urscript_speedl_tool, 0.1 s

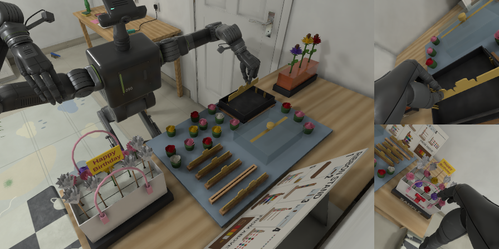R -417 368 585, 0 100 0, 68 0 -73, 96, tips 15 -12 123, 21 106 124, 4 106 125, -13 107 122, -28 104 102. L 250 602 941, 7 100 -4, -70 8 71, 0, tips 15 -40 125, 16 -53 126, 6 -44 66, -10 -41 59, -21 -41 53. Base. Camera 723, -4 67 74, 100 6 0

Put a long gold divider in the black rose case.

speedl(in_tool([0.000, 0.000, 0.000, 0.00, 0.00, 0.00]), a=5) # right
rq_move(0) # right
set_thumb([0.000, 0.000, 0.000]) # right
set_index([0.000, 0.000, 0.000]) # right
set_middle([0.000, 0.000, 0.000]) # right
set_ring([0.000, 0.000, 0.000]) # right
set_little([0.000, 0.000, 0.000]) # right
speedl(in_tool([0.009, 0.006, 0.026, 0.14, 0.12, 0.07]), a=5) # left
rq_move(255) # left
set_thumb([0.000, 0.000, 0.000]) # left
set_index([0.000, 0.000, 0.000]) # left
set_middle([0.000, 0.000, 0.000]) # left
set_ring([0.000, 0.000, 0.000]) # left
set_little([0.000, 0.000, 0.000]) # left
set_base([0.000, 0.000, 0.00])
